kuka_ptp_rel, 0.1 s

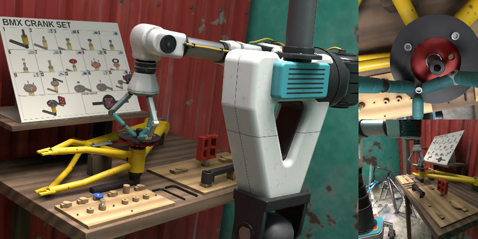R joints 92 29 -84 116 90 -95 -151, 515 -14 126, 0 0 -100, -54 -84 0, 12, tips 0 -12 167, 10 7 167, -11 6 168. Torso joints 308. Base. Camera -675 800 531, 76 -61 -22, -60 -79 11

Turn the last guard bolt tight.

GRIP(11.8)
